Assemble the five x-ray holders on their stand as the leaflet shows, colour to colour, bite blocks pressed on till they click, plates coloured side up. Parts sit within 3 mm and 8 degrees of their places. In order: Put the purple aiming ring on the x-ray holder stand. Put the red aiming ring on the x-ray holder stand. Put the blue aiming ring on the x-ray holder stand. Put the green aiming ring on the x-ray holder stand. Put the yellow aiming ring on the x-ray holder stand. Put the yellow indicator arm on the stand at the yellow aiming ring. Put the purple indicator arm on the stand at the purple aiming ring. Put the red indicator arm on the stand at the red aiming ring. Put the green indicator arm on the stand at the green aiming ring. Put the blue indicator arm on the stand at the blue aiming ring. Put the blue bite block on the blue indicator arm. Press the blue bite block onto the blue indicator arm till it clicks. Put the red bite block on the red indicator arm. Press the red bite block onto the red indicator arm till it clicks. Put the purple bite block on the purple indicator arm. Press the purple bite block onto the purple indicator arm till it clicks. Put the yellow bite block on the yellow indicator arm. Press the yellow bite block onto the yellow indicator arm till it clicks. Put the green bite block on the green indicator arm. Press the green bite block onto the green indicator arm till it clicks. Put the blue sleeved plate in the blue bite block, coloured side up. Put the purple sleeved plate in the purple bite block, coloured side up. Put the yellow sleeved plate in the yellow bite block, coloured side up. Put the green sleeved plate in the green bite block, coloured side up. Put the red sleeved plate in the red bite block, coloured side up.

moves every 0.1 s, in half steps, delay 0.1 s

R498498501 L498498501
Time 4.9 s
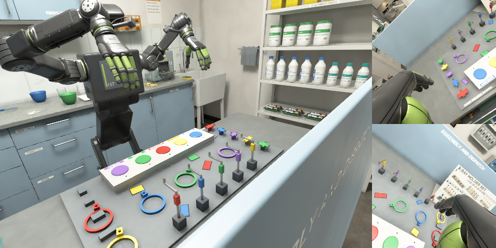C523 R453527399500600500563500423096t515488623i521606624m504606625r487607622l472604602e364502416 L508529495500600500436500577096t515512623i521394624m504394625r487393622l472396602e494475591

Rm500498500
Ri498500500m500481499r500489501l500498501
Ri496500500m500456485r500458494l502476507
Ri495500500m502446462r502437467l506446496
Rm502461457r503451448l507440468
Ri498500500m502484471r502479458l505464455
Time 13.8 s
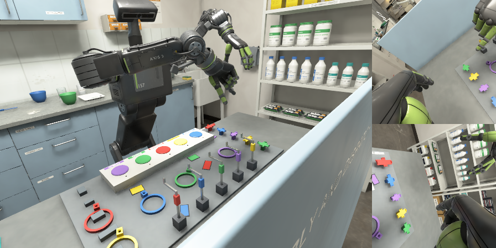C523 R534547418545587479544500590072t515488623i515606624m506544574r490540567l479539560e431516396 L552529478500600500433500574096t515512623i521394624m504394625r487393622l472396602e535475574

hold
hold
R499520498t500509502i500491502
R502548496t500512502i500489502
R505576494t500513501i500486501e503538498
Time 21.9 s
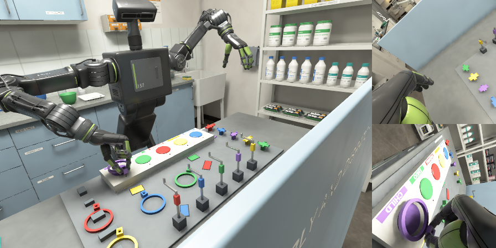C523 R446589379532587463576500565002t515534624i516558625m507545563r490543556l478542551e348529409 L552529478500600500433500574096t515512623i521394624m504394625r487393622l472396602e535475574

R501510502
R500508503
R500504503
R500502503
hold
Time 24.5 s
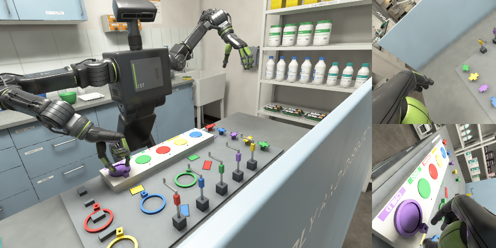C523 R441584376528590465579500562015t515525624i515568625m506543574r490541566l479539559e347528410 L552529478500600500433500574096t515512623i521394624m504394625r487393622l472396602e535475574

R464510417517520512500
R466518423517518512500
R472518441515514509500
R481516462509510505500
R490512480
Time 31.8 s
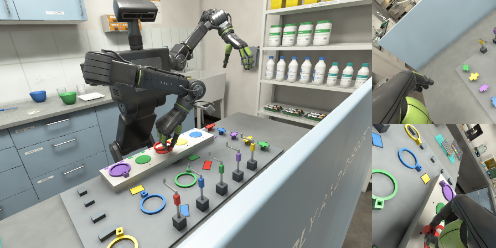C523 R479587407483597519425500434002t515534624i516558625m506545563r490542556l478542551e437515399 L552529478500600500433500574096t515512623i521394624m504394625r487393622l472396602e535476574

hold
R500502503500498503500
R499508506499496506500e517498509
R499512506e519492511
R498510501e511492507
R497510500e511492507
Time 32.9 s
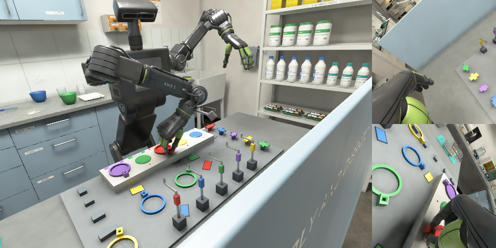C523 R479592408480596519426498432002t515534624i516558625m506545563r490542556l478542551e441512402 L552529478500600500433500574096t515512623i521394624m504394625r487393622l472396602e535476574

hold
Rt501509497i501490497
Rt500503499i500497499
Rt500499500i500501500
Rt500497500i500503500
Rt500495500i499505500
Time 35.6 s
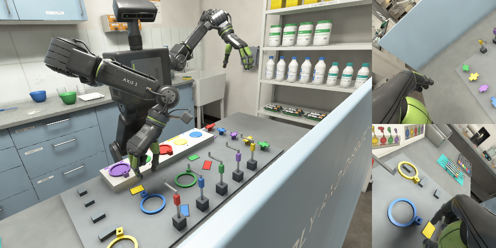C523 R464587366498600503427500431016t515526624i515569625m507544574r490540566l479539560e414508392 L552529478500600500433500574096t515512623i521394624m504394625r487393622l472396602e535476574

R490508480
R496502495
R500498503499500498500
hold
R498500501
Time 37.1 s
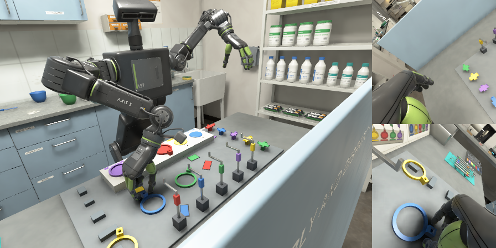C523 R463599363501600500427501431016t515526624i515569625m507544574r490540566l479539560e413517391 L552529478500600500433500574096t515512623i521394624m504394625r487393622l472396602e535476574

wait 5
Rt500505500i500495500
hold
R500498503i500495500
Rt500504500i500495500
Ri500495500
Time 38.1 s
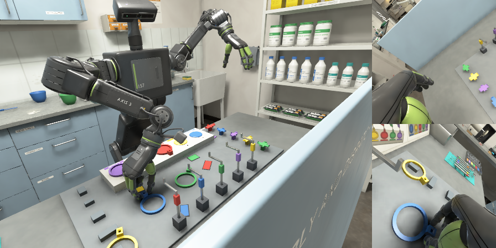C523 R463599363501600499427501431007t515531624i515563626m507544574r490540566l479539560e413517391 L552529478500600500433500574096t515512623i521394624m504394625r487393622l472396602e535476574

Rt500504500i501494500
Rt500504500i501494500
Rt500501500i500497499
Rt500505498i501493497m500500499r500500499l500500499
Rt501510497i502489496m500500497r500500497l501500497
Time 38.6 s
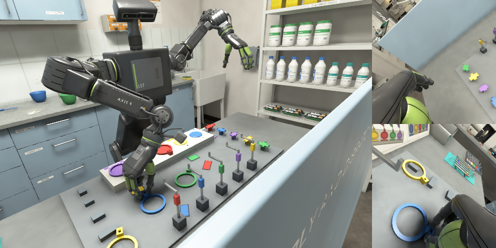C523 R463599363501600500427501431003t515533625i516558626m507544574r490540566l479539560e413517391 L552529478500600500433500574096t515512623i521394624m504394625r487393622l472396602e535476574

Rt501513496i502488496
Rt501513496m500500497r500500497l501501497
Rt501513496i502488496m500500497r500500497
Rm500500497l500500498
Rm500500497r500500497l500500498
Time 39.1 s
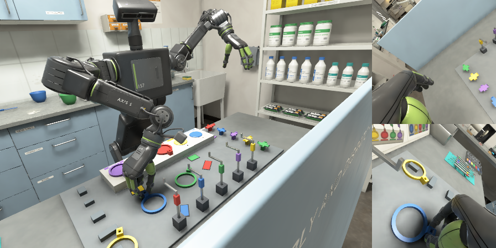C523 R463599363501600500427501431002t515534624i516558625m507544569r491540561l479540555e413517391 L552529478500600500433500574096t515512623i521394624m504394625r487393622l472396602e535476574

hold
Rm500500497r500500497l500501498
R500486503500498500500
R499464506500494500500t502513496m500500497r499501498l500501498
R508454517500480500500
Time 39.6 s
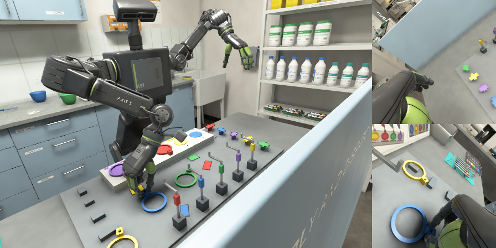C523 R463596363501600500429501430002t515534624i516558626m507544565r490540558l479541552e412515391 L552529478500600500433500574096t515512623i521394624m504394625r487393622l472396602e535476574

R521460537500458500500m500501498
R531472550498442501500m500501498r500501499l500501499
R533482556498436501500e490478503
R536488556500434500500e490480503
R537490557500432500500r500502499e490482503
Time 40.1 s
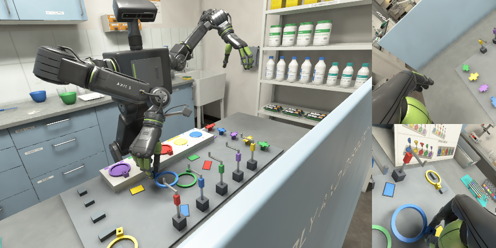C523 R471589376501600500472500404003t515534624i516558626m507545563r490542556l478542551e409509391 L552529478500600500433500574096t515512623i521394624m504394625r487393622l472396602e535476574

R535492559500432500500e488488501
R535492559500432500500e488490501
R536492556502432499500e488492501
R534494557500432500500e490494500
R534494557500434500500e493496501
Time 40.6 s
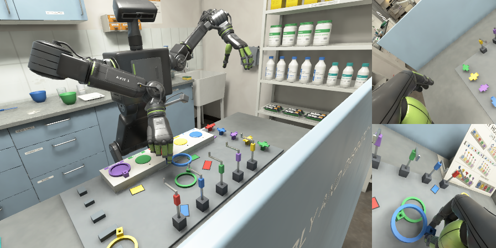C523 R482588391500600500535500406002t515534624i516558626m507545563r490543556l478542551e406506392 L552529478500600500433500574096t515512623i521394624m504394625r487393622l472396602e535475574

R537496557502432499500e493496501
R537494557502432499500
R536494556500432500500
R534496557500432500500
R534496557502434499500e514488505
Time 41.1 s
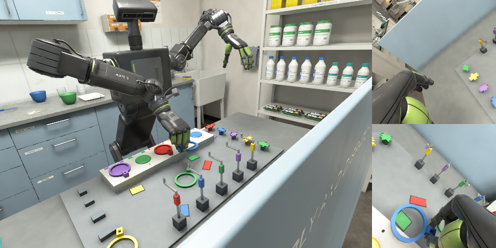C523 R492587406499600500584500446002t515534624i516558626m507545563r490543556l478542551e407506392 L552529478500600500433500574096t515512623i521394624m504394625r487393622l472396602e535476574

R536494556502434499500e518494504
R537494557500432500500e520504500
R537496557500432500500
R536498556502432499500e536502505
R534496554502432499500e538512503
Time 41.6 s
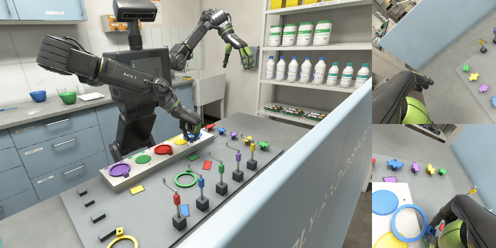C523 R502586422499600500600501506002t515534624i516558626m507545563r490543556l478542551e414504393 L552529478500600500433500574096t515512623i521394624m504394625r487393622l472396602e535476574

R534496554500434500500e539538498
R533498553499438498500
R528500549500440500500
R525500542502448499500
R517504532502462499500
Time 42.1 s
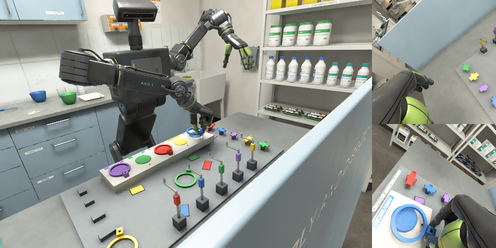C523 R511586435499600500581501558002t515534624i516558626m507545563r490543556l478542551e425516394 L552529478500600500433500574096t515512623i521394624m504394625r487393622l472396602e535475574

R509506521500476497500
hold
hold
R497498500500500500500
R497498500t503513496
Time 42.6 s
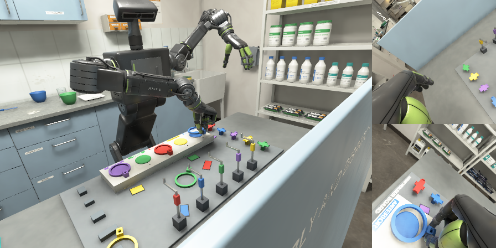C523 R512587438500600500574500567002t515534624i516558626m507545563r490543556l478542551e428519394 L552529478500600500433500574096t515512623i521394624m504394625r487393622l472396602e535475574

hold
hold
hold
R496498498
hold
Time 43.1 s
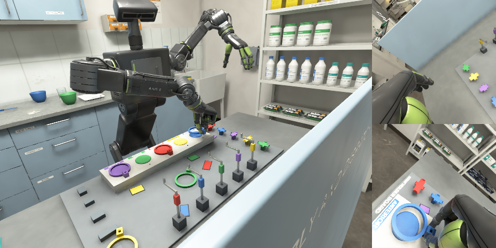C523 R512587438500600500574500567002t516534624i516558626m507545563r490543556l478542551e428520394 L552529478500600500433500574096t515512623i521394624m504394625r487393622l472396602e535475574

hold
hold
R496502498501496502500
R495506496504494502500
R495510496
R496512498
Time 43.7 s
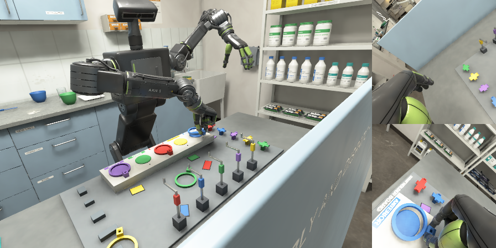C523 R512588437499600502573500569002t516534624i516558626m507545563r490543556l478542551e428522394 L552529478500600500433500574096t515512623i521394624m504394625r487393622l472396602e535475574

R497510500500498500500
R497508502
R497506502
R497504500
R497502500
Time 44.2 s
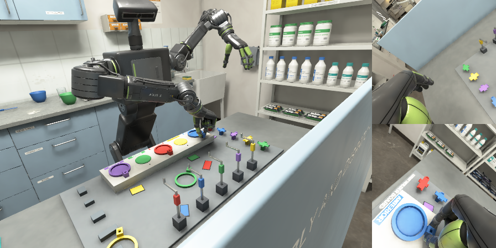C523 R512591437499600502572500569002t516534624i516558626m507545563r490543556l478542551e428524394 L552529478500600500433500574096t515512623i521394624m504394625r487393622l472396602e535475574

hold
hold
hold
Rt501507498i501494498
Rt499500500i500499500
Rt500498500i500502500
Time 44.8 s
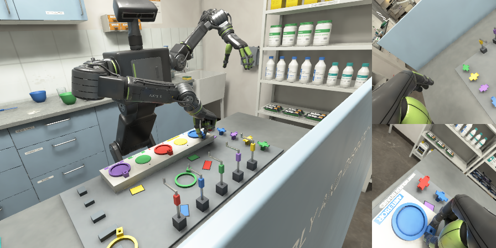C523 R512592437499600502572500569003t516533624i516559626m507545563r490543556l478542551e428524394 L552529478500600500433500574096t515512623i521394624m504394625r487393622l472396602e535475574

Rt500496500i499504500
Rt500493500i499508500m500500502r500499502l500499501
Ri499507500m500497504r500496503l501497503
Rt499497500m500499505r500499505l500499504
Rt499500500m500498505r500499504l500499503
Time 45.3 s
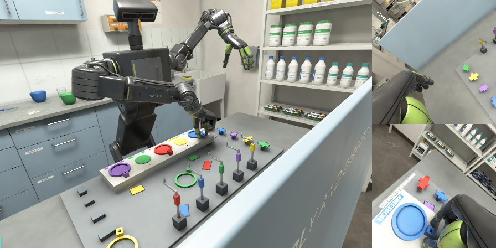C523 R512592437499600502572500569014t516526624i515567626m507543566r490540559l478540554e428524394 L552529478500600500433500574096t515512623i521394624m504394625r487393622l472396602e535475574

Rm499500507r500501505l500501504
Ri500499500l501499504
Rr500500503l501499504
Rm500501502
Rr500499501
Rr500499501
